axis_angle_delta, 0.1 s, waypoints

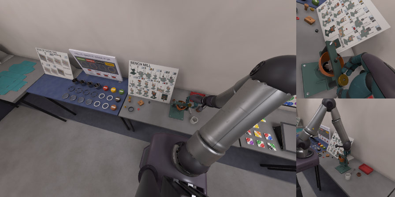R 453 -58 1011, 0 0 -100, 69 72 0, 36, tips 14 21 124, 24 72 126, 6 73 126, -10 40 66, -21 39 60. Base. Camera 8 171 1715, 50 14 -85, 26 -97 0

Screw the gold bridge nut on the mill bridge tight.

position: 0.0 0.0 0.0; rotation: 0.22 -0.04 -0.97 0.2; gripper: 2.4; thumb: 0.0 0.6 0.0; index: 0.0 -0.7 0.0; middle: 0.0 -0.7 0.0; little: -0.1 0.0 -0.1
base: 0.0 0.0 0.0
